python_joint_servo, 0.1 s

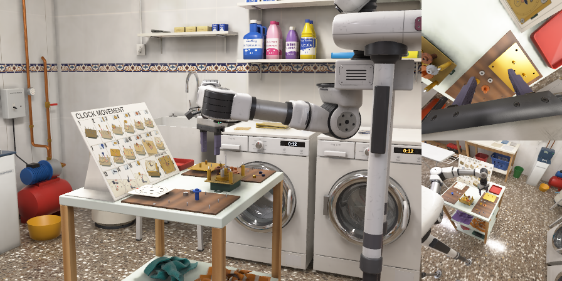R joints -35 98 85 104 81 93 52, 711 -148 91, 1 0 -100, 86 -52 1, 70. Torso joints 624. Base. Camera 53 1456 403, 37 -91 -16, -93 -38 0
arm.servo_j([-0.614, 1.711, 1.484, 1.819, 1.421, 1.615, 0.900])
arm.gripper.move(0.070)
torso.move(0.624)
base.move(0.000, 0.000, 0.000)

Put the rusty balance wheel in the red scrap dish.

arm.servo_j([-0.788, 1.683, 1.445, 1.983, 1.415, 1.643, 1.360])
arm.gripper.move(0.030)
